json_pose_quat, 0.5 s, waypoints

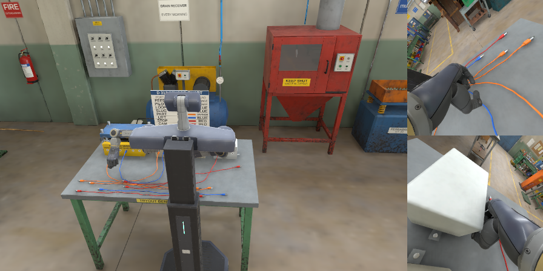R 498 -144 45, 6 -1 -100, -13 -99 0, 0, tips 13 37 104, 18 59 107, 7 45 63, -10 43 56, -22 42 51. L 261 581 79, 0 3 -100, 100 1 0, 9, tips 17 -30 106, 17 -65 108, 6 -43 74, -10 -40 66, -21 -39 59. Base. Camera -1208 -265 1232, 85 11 -51, 11 -99 -3
{"right": {"position": [0.498, -0.144, 0.045], "rotation": [0.001, 0.997, -0.066, 0.030], "gripper": 0.000, "thumb": [0.013, 0.037, 0.104], "index": [0.018, 0.059, 0.107], "middle": [0.007, 0.045, 0.063], "ring": [-0.010, 0.043, 0.056], "little": [-0.022, 0.042, 0.051]}, "left": {"position": [0.261, 0.581, 0.079], "rotation": [0.008, -0.705, -0.709, -0.010], "gripper": 0.009, "thumb": [0.017, -0.030, 0.106], "index": [0.017, -0.065, 0.108], "middle": [0.006, -0.043, 0.074], "ring": [-0.010, -0.040, 0.066], "little": [-0.021, -0.039, 0.059]}, "base": [0.000, 0.000, 0.000]}

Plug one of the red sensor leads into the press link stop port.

{"right": {"position": [0.506, -0.144, 0.043], "rotation": [0.001, 0.998, -0.060, 0.019], "thumb": [0.020, 0.052, 0.096], "index": [0.021, 0.042, 0.096], "ring": [-0.010, 0.042, 0.056], "little": [-0.022, 0.042, 0.050]}, "left": {"position": [0.263, 0.581, 0.078], "rotation": [0.008, -0.705, -0.709, -0.009], "index": [0.018, -0.065, 0.108], "middle": [0.006, -0.043, 0.075]}, "base": [0.000, -0.001, 0.000]}
